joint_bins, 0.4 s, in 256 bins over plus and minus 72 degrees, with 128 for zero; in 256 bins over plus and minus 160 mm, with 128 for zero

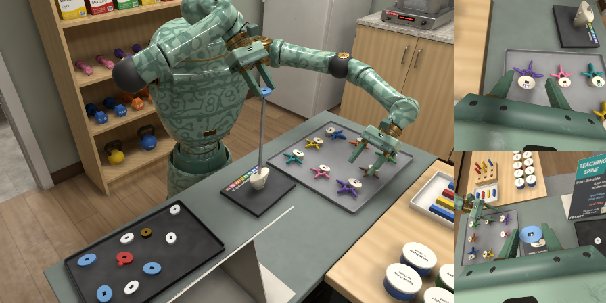R joints 126 16 -69 103 -144 114 27, 550 19 1115, 64 25 -73, 37 -93 0, 45. L joints 108 44 -106 47 -62 91 -118, 669 319 844, 8 -68 -73, -99 -12 -1, 65. Torso joints 173. Base. Camera 1271 -403 1503, -75 32 -58, 40 92 -1

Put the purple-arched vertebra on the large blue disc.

126 129 127 131 127 127 130 82 128 128 128 128 128 128 128 150 128 128 128 128
